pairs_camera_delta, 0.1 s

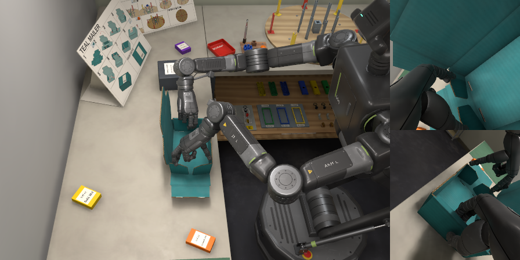R -18 -25 1518, -7 74 67, 21 67 -72, 9, tips 16 37 123, 23 63 125, 5 60 124, -10 40 61, -21 39 56. L -8 103 1353, 8 80 60, 99 -12 3, 96, tips 15 12 123, 24 -104 125, 6 -106 125, -10 -40 66, -22 -39 59. Base. Camera 1922, 2 -66 -75

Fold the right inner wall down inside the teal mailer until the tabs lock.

R: position x=+0 y=+0 z=-1 grip=-9 thumb thumb_x=+1 thumb_y=+2 thumb_z=+0 index index_x=+0 index_y=-1 index_z=+0 middle middle_x=+0 middle_y=-2 middle_z=+0 ring ring_x=+0 ring_y=+0 ring_z=-3 little little_x=+1 little_y=+1 little_z=-2 | L: position x=+6 y=+3 z=+4 rotation rx=-0.3 ry=+2.8 rz=-1.8 grip=-1 thumb thumb_x=+0 thumb_y=+0 thumb_z=+0 index index_x=+0 index_y=-2 index_z=+0 middle middle_x=+0 middle_y=+0 middle_z=+0 ring ring_x=+0 ring_y=+0 ring_z=+0 little little_x=+0 little_y=+0 little_z=+0 | base forward=+0 left=+0 turn_left=+0.0
